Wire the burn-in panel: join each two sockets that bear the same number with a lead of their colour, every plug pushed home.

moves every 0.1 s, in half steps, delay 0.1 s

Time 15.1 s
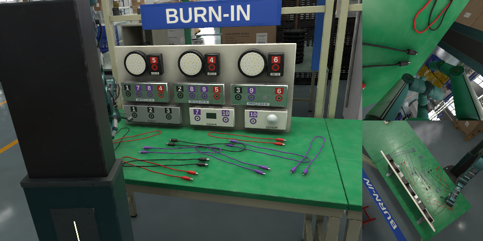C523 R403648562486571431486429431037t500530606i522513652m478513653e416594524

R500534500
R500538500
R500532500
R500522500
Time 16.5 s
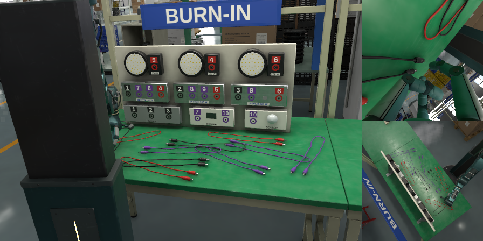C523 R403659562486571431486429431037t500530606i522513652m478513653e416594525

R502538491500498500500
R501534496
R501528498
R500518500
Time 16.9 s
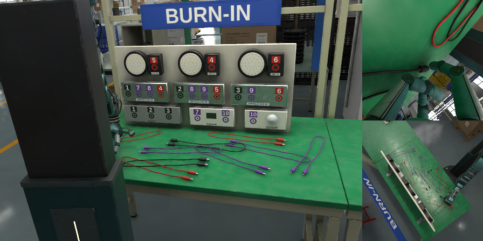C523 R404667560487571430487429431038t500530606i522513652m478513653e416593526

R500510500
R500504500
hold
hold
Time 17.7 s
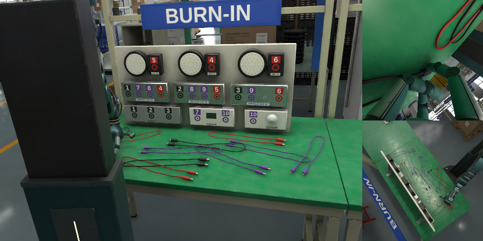C523 R404668560487571431487429431024t500530606i513508650m486508651e416593526

Ri479488485m521488485
Ri479488485m521488485
hold
hold
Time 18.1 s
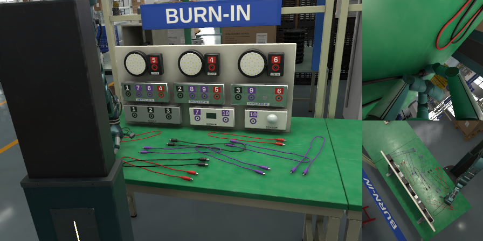C523 R404668560487571431487429431023t500530606i512507649m487508650e416593526

hold
hold
R499490502
R499474502
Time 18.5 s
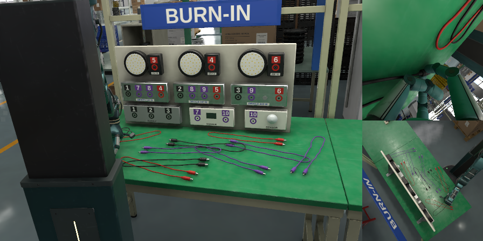C523 R403667560487571431487429430023t500530606i512507649m487508650e416593526

R500452500
R501438498
R501456498
hold
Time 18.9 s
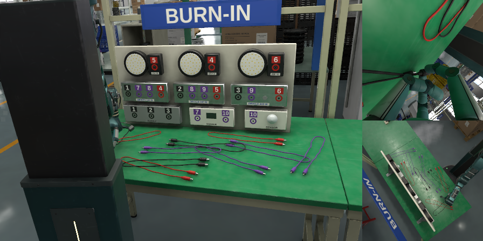C523 R404658560487571431487430430023t500530606i512507649m487508650e416595523

hold
R499500502
hold
hold
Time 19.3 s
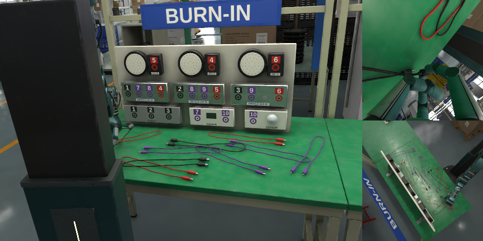C523 R403657560487571431487429430023t500530606i512507649m487508650e416595523

R501488506497516500500
R503476512495534503500
R505466517493548505500
R505460517491558505500
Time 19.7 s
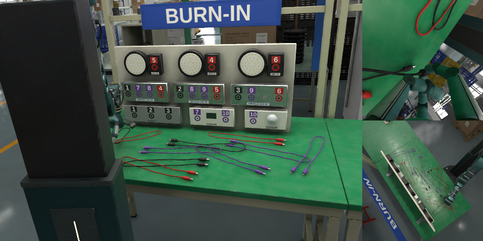C523 R403654562474569432477428435023t500530606i512507649m487508650e418594524

R503456518491562508500
R503454518492564509500
R502456514492564509500
R500456516494562511500
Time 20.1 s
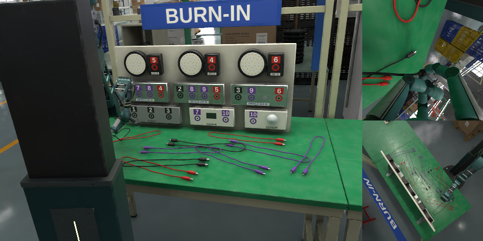C523 R403643567439562451454422458023t500530606i512507649m487508650e424595522

R499456514496562512500
R499454514496562512500
R497456513497564510500
R497456513498564512500
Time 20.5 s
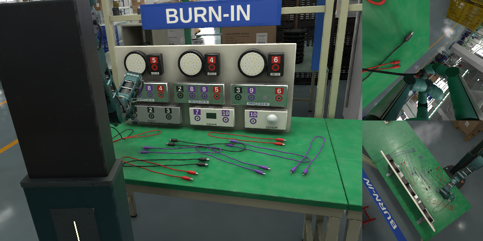C523 R402633571419556483446417484023t500530606i512507649m487508650e427599514

R494456513500564513500
R493456512503562512500
R492456514504562511500
R492456514504564511500
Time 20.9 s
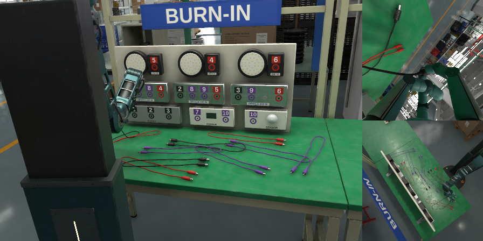C523 R401624575416549524451413507023t500530606i512507649m487508650e426603502

R492458517504564511500
R494460521505564509500
R497468529502564504500
R504478537497564503500
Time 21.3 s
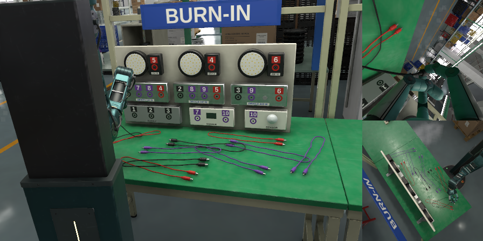C523 R400615580434544561463410525023t500530606i512507649m487508650e422604491

R513490551490564502500
R521502563485562503500
R530512575479560504500
R536522580475560506500
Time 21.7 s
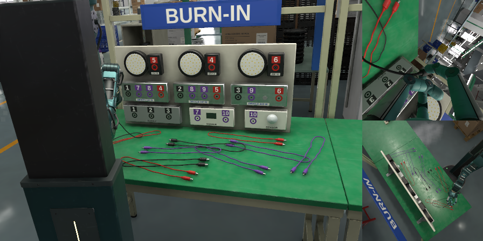C523 R405615593466550580481413546023t500530606i512507649m487508650e421603498

R539524582473560509500
R537524581474558510500
R534522576477554512500
R530520568482550513500
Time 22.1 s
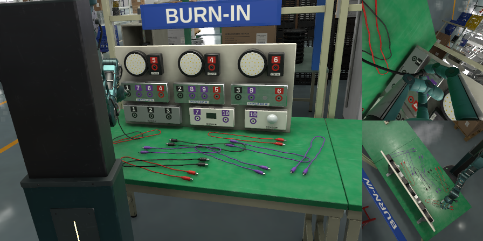C523 R413621610495563577511423563023t500530606i512507649m487508650e420598517

R526514557486542512500
R521510545490532510500
R511506524494518508500
hold
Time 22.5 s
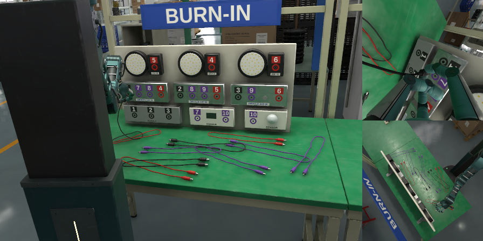C523 R418623620508570571531430564023t500530606i512507649m487508650e420593526

hold
hold
R500500500
R500508500e500510500
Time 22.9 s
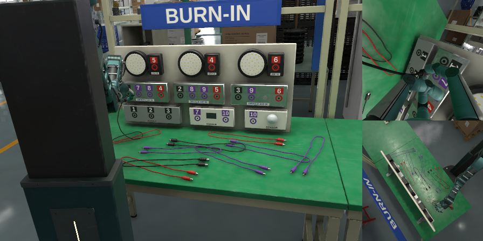C523 R418624620508570571532431564023t500530606i512507649m487508650e420592528

R500522500e500524500
R500538500e498538499
R500548500e500544497
R500552500e500546497
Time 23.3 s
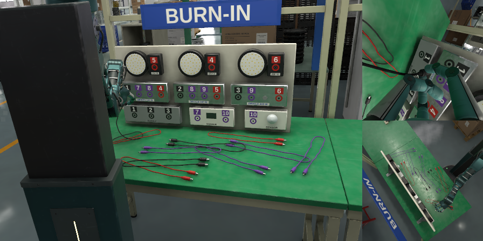C523 R418630620508570571532431564023t500530606i512507649m487508650e420596527

R500548500e500544497
R500542500e500542500
R500540500e500542500
R500542500e500544500
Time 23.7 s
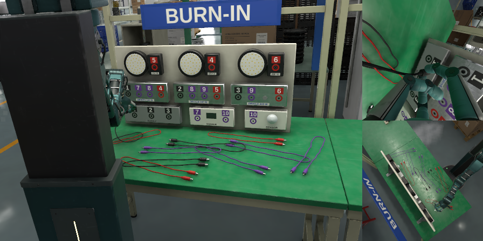C523 R418641620508570571532431564023t500530606i512507649m487507650e420608527

R500544500e500544500
R500540500e500544500
R500526500e500538503
R500510500
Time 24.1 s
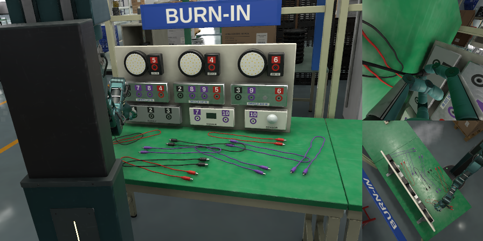C523 R418649620508570571532431565023t500530606i512507649m487507650e420615527

hold
hold
hold
hold
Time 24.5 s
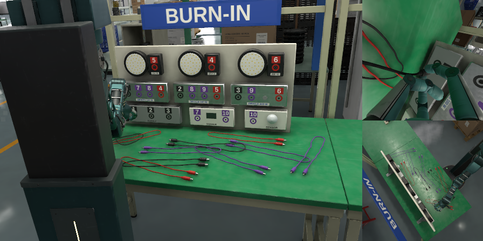C523 R418649620508570571532431564023t500530606i512507649m487507650e420618528

R506500518
R511500537
R513500544
R513500538
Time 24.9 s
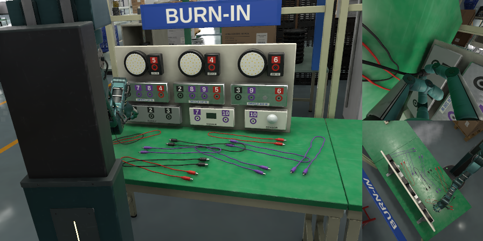C523 R420649625508570571532431564023t500530606i512507649m487507650e421615531

R509498527
R504498514
R502500504
hold
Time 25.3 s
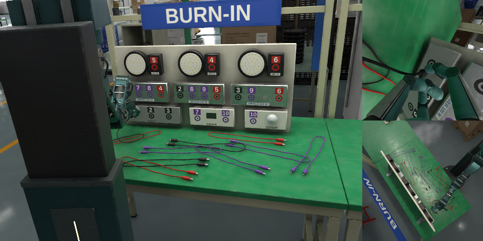C523 R421649630508570571532431565023t500530606i512507649m487507650e421612536

hold
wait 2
R495506506
R493514512
R493516515497502500500
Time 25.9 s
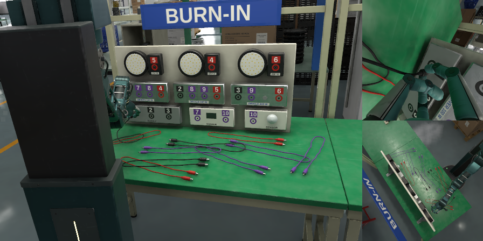C523 R421650631508570571532431564023t500530606i512507649m487507650e421611537

R494514513
R495510509
R498506506
R499504504
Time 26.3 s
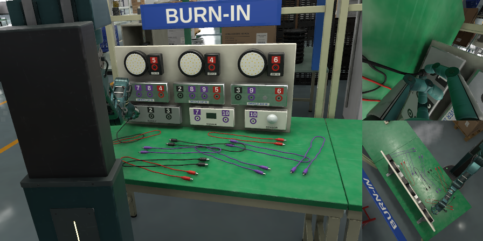C523 R420653633509571570533432565023t500530606i512507649m487507650e421609539

R501500506
R503500505
R503500505
R502500507
